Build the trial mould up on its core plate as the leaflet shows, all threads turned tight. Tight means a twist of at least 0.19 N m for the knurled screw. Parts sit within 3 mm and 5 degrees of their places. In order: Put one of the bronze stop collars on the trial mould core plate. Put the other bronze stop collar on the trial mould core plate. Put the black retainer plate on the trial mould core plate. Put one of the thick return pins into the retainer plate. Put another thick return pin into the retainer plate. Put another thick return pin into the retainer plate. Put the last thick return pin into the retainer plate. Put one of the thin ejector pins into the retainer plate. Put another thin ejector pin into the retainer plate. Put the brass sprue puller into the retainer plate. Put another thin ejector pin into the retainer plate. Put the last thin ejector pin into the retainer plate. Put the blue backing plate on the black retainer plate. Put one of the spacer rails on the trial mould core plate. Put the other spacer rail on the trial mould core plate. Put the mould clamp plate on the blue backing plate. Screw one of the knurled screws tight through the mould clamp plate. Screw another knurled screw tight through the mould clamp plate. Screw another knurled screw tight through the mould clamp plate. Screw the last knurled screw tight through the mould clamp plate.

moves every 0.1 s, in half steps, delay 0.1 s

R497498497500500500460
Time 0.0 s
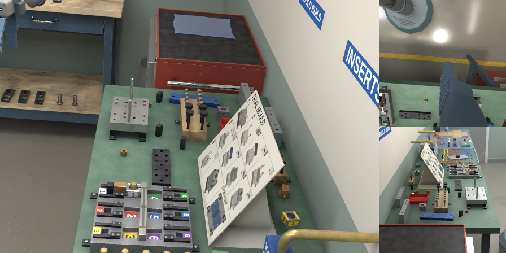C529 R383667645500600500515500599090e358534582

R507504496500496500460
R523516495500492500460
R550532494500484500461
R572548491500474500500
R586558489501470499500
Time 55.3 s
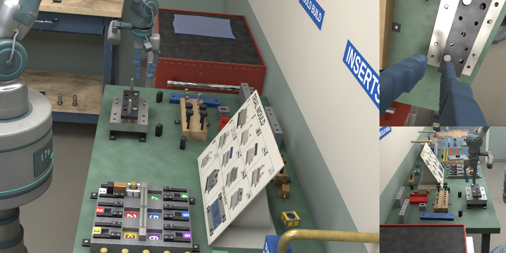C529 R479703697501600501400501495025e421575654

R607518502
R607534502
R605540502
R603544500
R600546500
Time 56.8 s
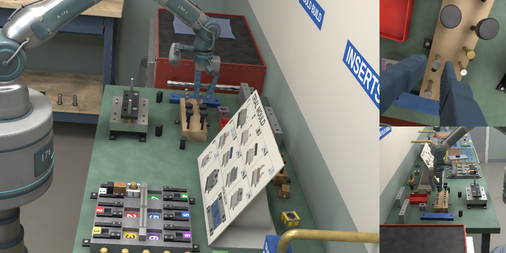C529 R530720699500600500400500496025e455606662

R500532500
R501526499
R501516499
R500506497
R499500499
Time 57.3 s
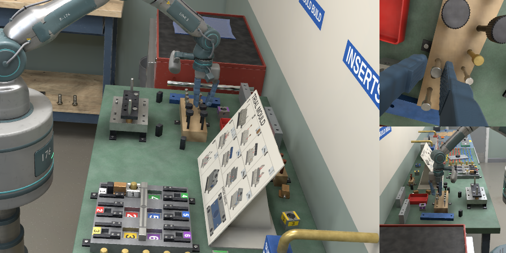C529 R530728699500600500400500496025e458610663

hold
R499498499500500500475
R499496499
hold
R496496499
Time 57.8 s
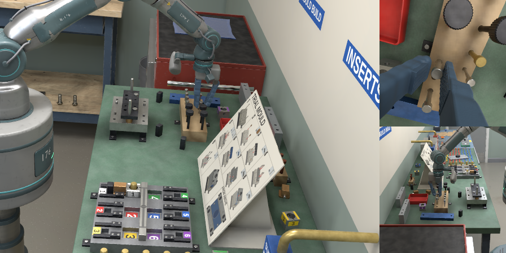C529 R531728699500600500400500496015e458610663

hold
hold
hold
R499480499
R497460497
R493432496
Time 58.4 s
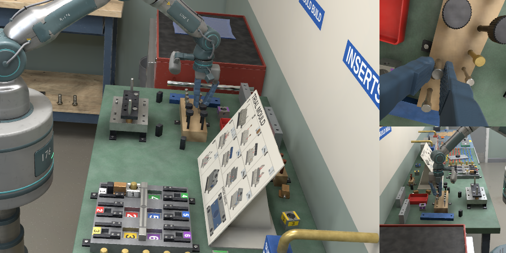C529 R531726699500600500400500496014e457608662

R487412493
R466406485
R443416472
R421436462
R412454457
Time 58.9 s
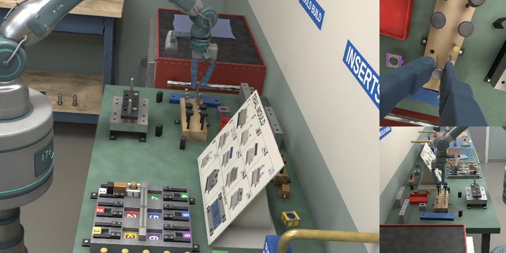C529 R524706696501600500400501496014e448595658

R406472454
R405482453
R402490453
R402492453
R402496453
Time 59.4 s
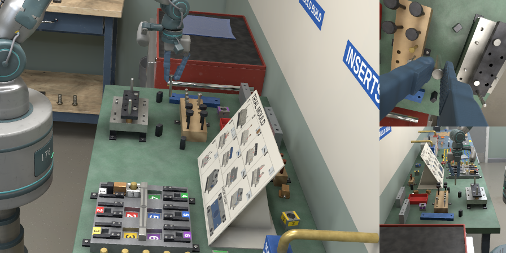C529 R497699683501600500400501496014e426575647

R402500453
R402506453
R406510454
R421516462
R443522472
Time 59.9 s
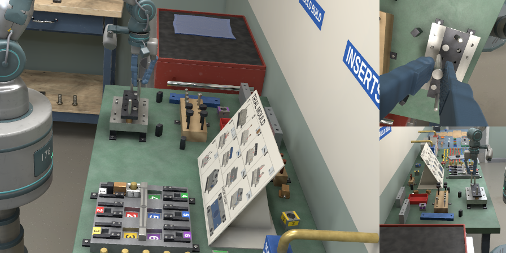C529 R474700672501600500400501496014e413568640

R468520484
R487514493
hold
hold
R496496499500498500500
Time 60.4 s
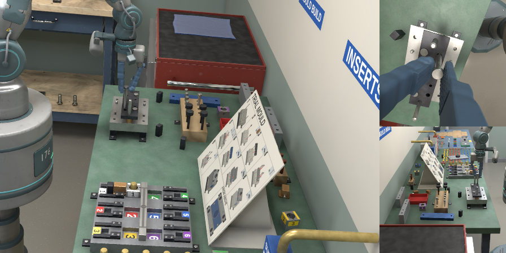C529 R466705669500600500400500496014e411567640

hold
hold
R499502501
R499506504
R497510503
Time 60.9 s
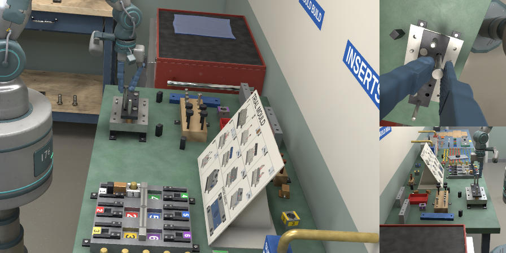C529 R466705669500600500400500495014e411567640

R497510500
R499510499
R497510497
hold
R496510499
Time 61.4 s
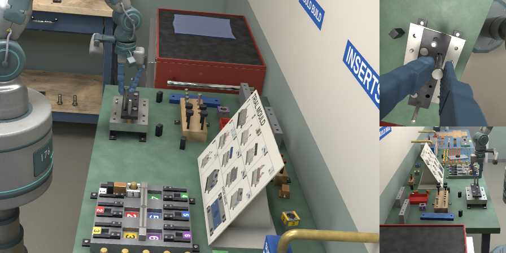C529 R466707669501600500400501495014e413568641

hold
hold
R496500499
R496492499
R496486499
R497484497
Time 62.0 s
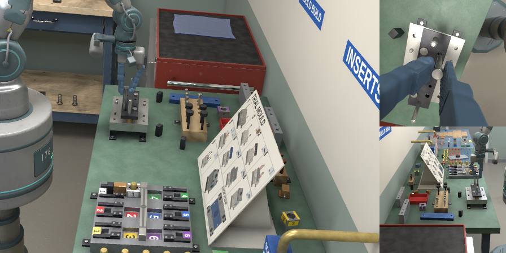C529 R466706670500600500400500495014e413568641

hold
hold
hold
R499500496
R500506494
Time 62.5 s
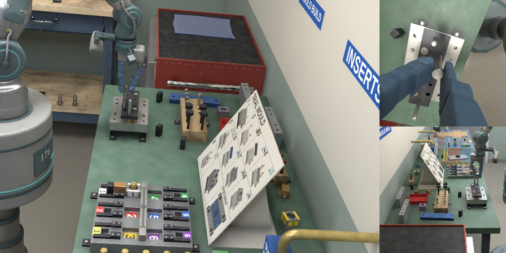C529 R466705669500600500400500495014e412567640

R499510496
R499512499
R499510499
R499508499
hold
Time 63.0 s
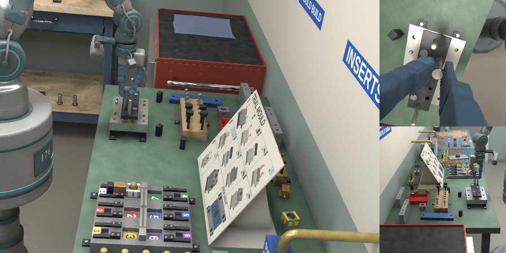C529 R466708669500600500400500495014e414568641

hold
hold
R496516499
R496536499
R499548499
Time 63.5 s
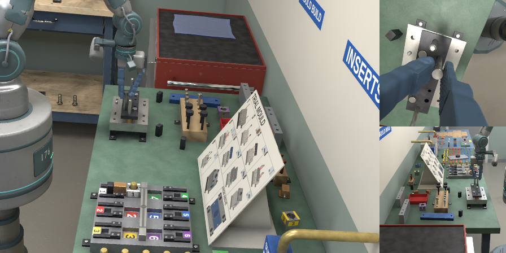C529 R466713669500600500400500495014e417570643

R499548499
R499536499
R497518500501500499511
R496506499
hold
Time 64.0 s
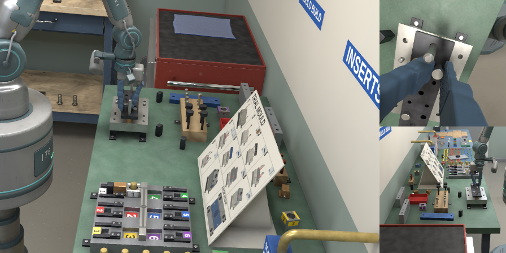C529 R466721669500600500400500495014e424573647

hold
hold
hold
hold
R499498499
R496496499
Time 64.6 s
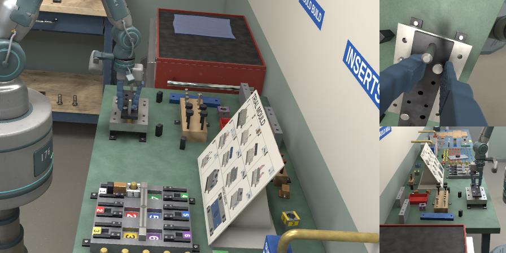C529 R466721669501600500400501495025e424573647

hold
R496498499
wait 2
R500482500
R507468504
R531464523
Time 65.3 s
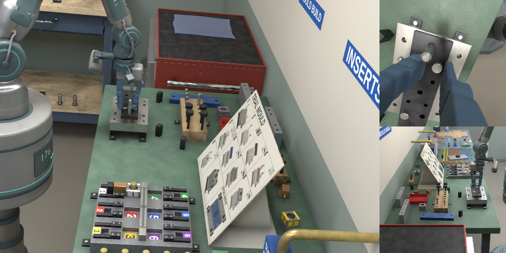C529 R466720669500600500400500495025e423573646

R556468541
R577478557
R584488561
R587496564
R587498564
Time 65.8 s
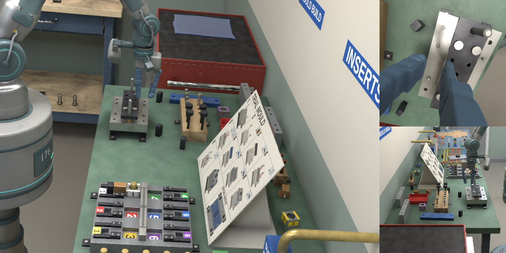C529 R482714681500600500400500495025e427576650

R587502564
R585504562
R585504562
R587504564
R587508564501502499500
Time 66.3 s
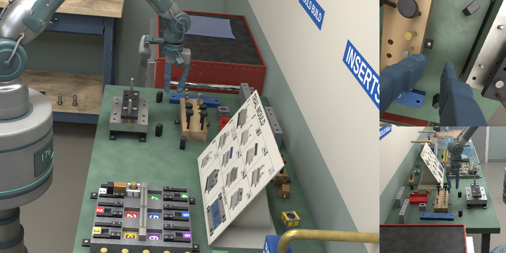C529 R506715698499600500400499495025e441590660

R584510561
R571510551
R554510539
R534510523
R517508512
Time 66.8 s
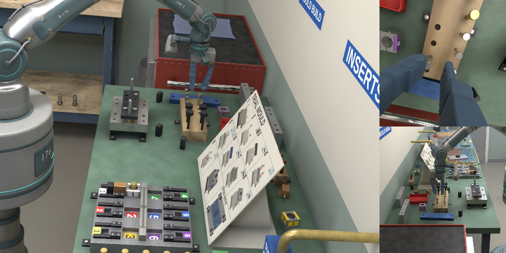C529 R528719714499600500400499496025e455611670

hold
hold
hold
R497514497
R497528497
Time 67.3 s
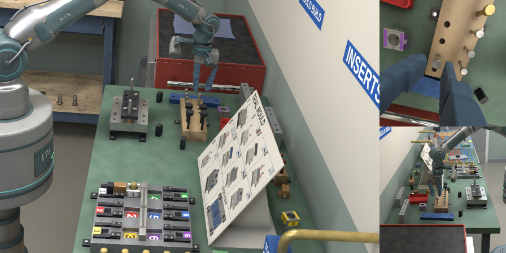C529 R529720715500600500400500496025e456613670

R500534497
R501526499
R501516499
R499506499
hold
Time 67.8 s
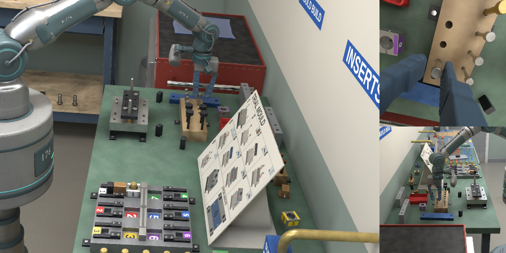C529 R530728715500600500400500496025e457617671

hold
hold
R499496499500500500474
hold
hold
hold
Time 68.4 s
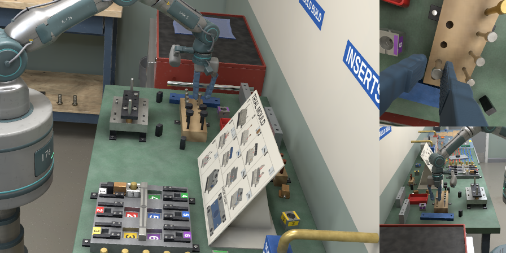C529 R530728715500600500400500496015e457617671

hold
hold
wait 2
R497480497
R496458499
R493426498
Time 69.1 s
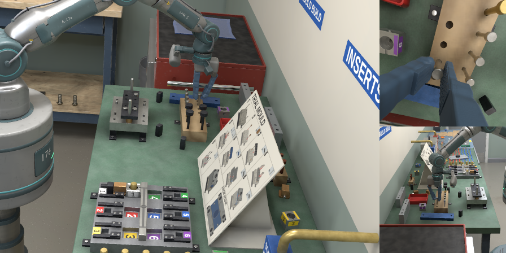C529 R530727715500600500400500496014e457616671

R485406495
R463400488
R440410481
R421424476
R407440473
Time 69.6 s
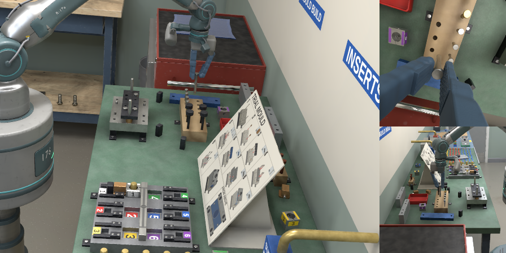C529 R521703713501600500400501496014e444595665

R399456470
R397466468
R394472468
R393478467
R392488468
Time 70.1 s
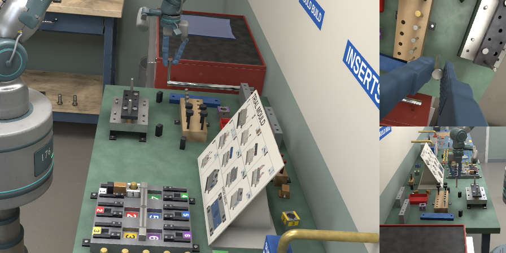C529 R497693706501600500400501496014e428580658

R392498468
R396514470
R407532473
R434548480
R462554487
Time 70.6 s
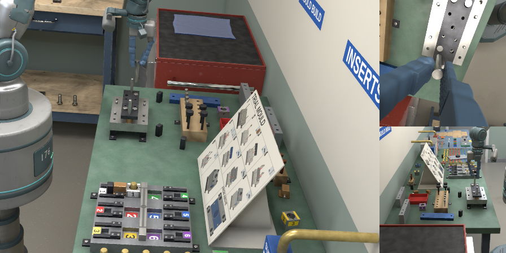C529 R468697698501600500400501496014e412570651

R483542494
R493522498
R496506499
hold
hold
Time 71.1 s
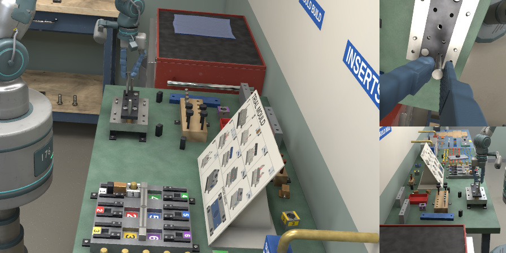C529 R465705697500600500400500496014e414571653

hold
R496500499
R493504501
R494510500
R497512500
R499510499
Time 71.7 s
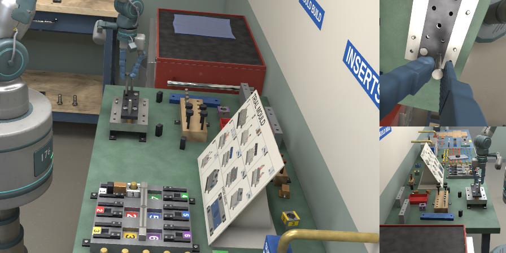C529 R464706697500600500400500496014e415572654

R499506499
hold
hold
hold
R497516497
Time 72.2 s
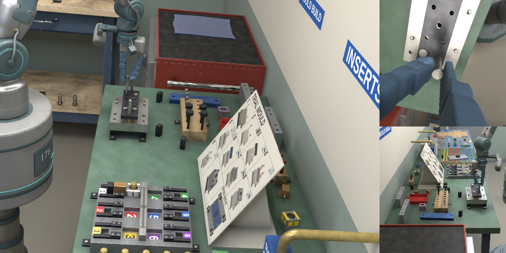C529 R464708697500600500400500496014e416572655

R499536499
R500550497
R500550497
R500536497
R499520499501500499510
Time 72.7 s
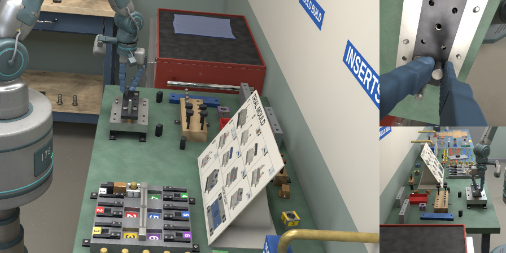C529 R465720697500600500400500496014e422578660

hold
R499500499
hold
hold
R496496499
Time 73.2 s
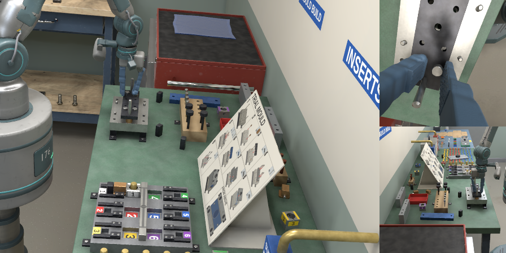C529 R465721697500600500400500496024e423578661

hold
R494496497
hold
hold
hold
R499478499
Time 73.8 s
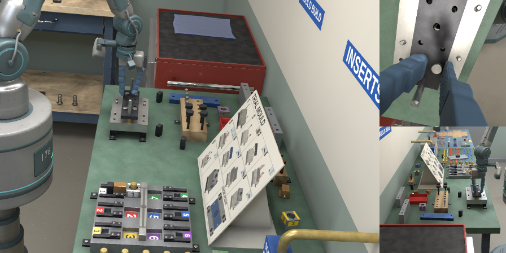C529 R464721697500600500400500496025e422578660

R501456499
R518432502
R539422506500500500496
R570436513
R592460514
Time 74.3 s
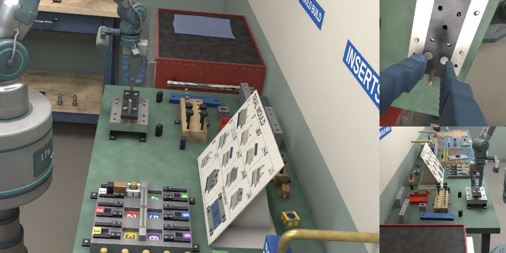C529 R470707698500600501400500496020e419574655

R603484517
R604500519
R604510519
R603518517
R599530516
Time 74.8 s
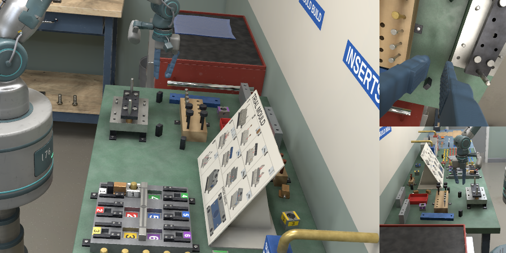C529 R496705703499600500400499496021e432583659

R590542516
R568550513
R542550506
R518536502
R504520499
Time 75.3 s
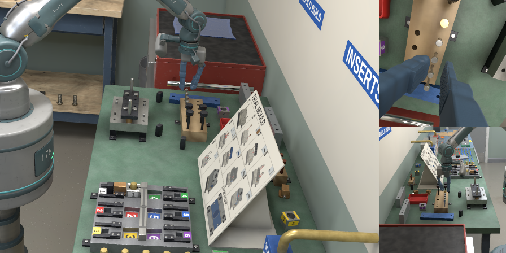C529 R517717706499600500400499496021e448599665

R499506499
hold
R497498500
hold
hold
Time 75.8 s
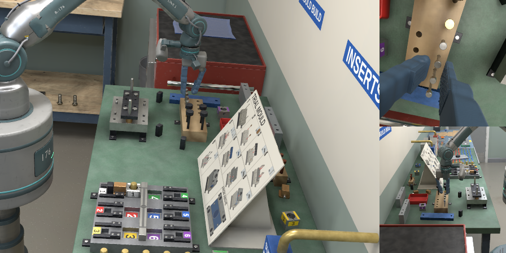C529 R518720707500600500400500496021e449601665

hold
R497512497
R499528496
R501532496
R503526497
R501514499
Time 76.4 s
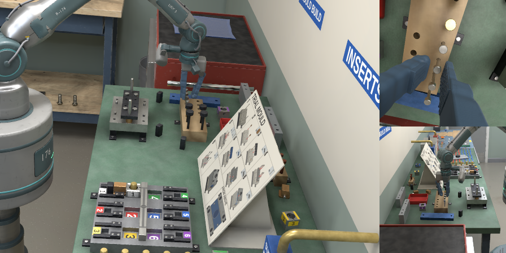C529 R518726706500600500400500496021e452604666

R499506499
hold
hold
R499498499500498500479
hold
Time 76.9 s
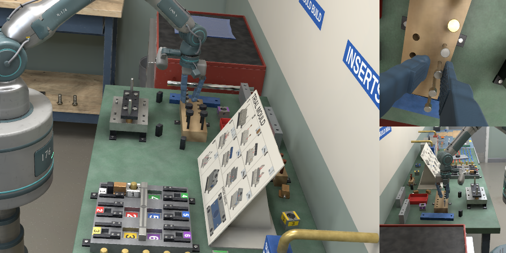C529 R519728706500600500400500496021e452605667

hold
R496496499
hold
hold
R499496499
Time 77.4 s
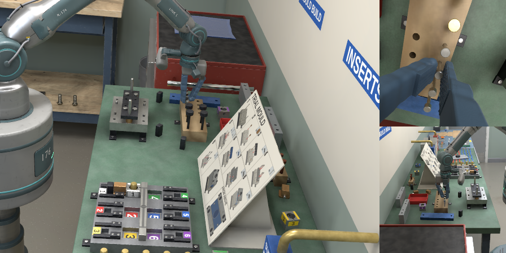C529 R519728706500600500400500495010e452605667

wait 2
R499480499
R496460499
R493434496
R483418488
R461418474
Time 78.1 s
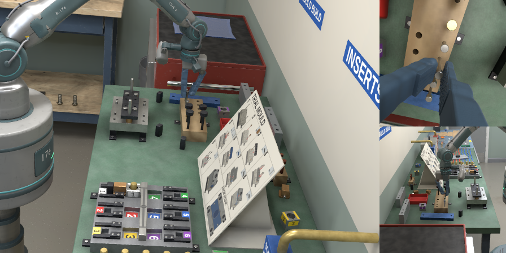C529 R518718706500600500400500495010e448598664

R437432458
R420452446
R413468442
R411482439
R409488438
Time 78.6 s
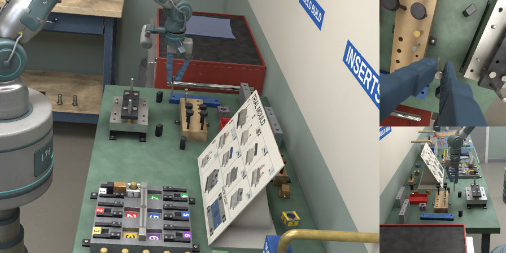C529 R500704694501600501400501495010e432580653

R408492436
R409494440
R422500448
R439504459
R462506475
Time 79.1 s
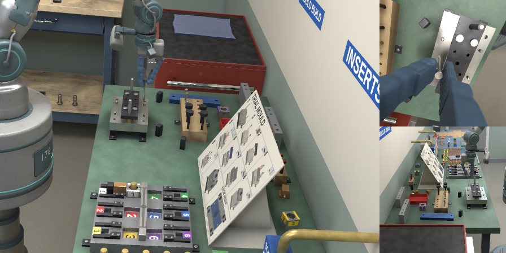C529 R478703679500600501400500495010e418570645

R482506487
R492504494
hold
hold
R497502497
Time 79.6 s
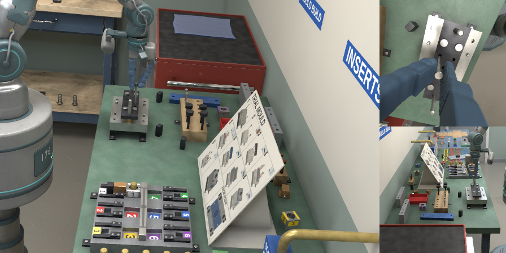C529 R474705677500600500400500495010e417570644

R497508497
R499512499
R499510499
R497508500
R496506499
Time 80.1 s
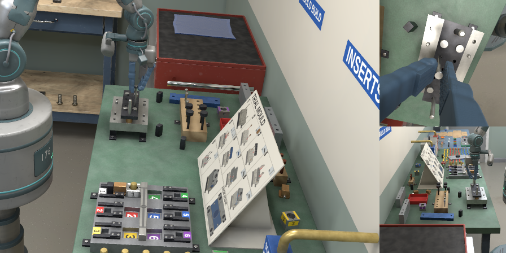C529 R474708676500600500400500495010e419571645

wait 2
R499498499
hold
R499500499
R499516499
R499534499
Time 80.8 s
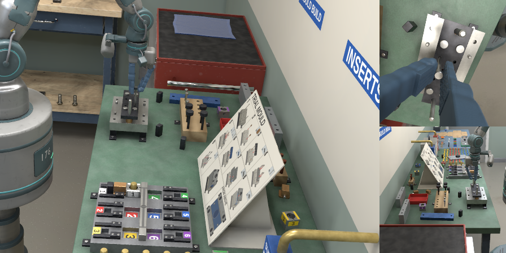C529 R474709677500600500400500495010e420571646

R500548497
R500550497
R499536499
R499520499500500497511
hold
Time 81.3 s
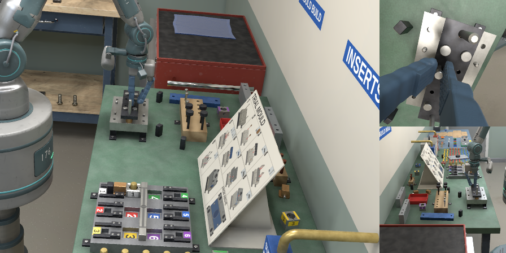C529 R474720676499600500400499495010e427576650

hold
hold
hold
hold
hold
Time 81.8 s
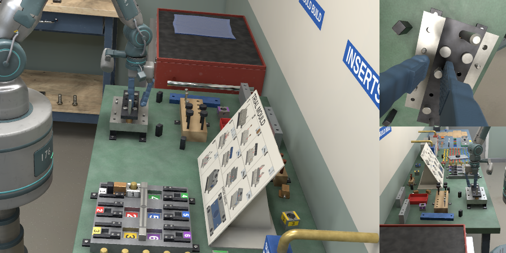C529 R474722676500600500400500495021e428577650

R496496499
hold
R496496499
hold
hold
